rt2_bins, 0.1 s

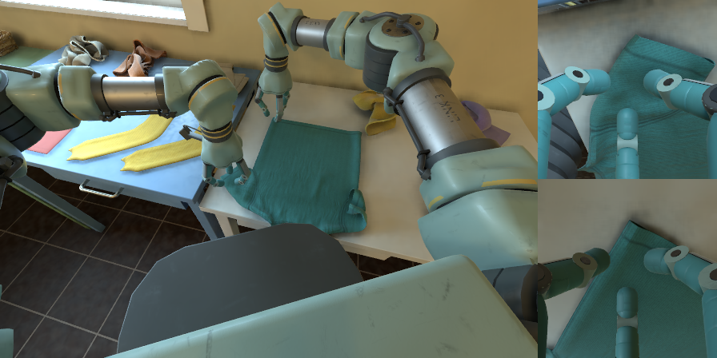R 644 -176 846, 0 0 -100, -49 -87 0, 30, tips 0 -24 147, 20 12 147, -20 11 147. L 430 0 846, 0 0 -100, 99 -15 0, 30, tips 0 23 147, 20 -12 146, -20 -11 146. Base. Head -14 54. Camera 98 -18 1286, 56 -14 -82, -25 -97 0

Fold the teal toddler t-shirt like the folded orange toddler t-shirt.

0 128 128 124 128 128 128 200 128 128 128 128 128 128 128 128 128 128 128 124 128 128 127 200 128 128 128 128 128 128 128 128 128 128 128 128 128 128
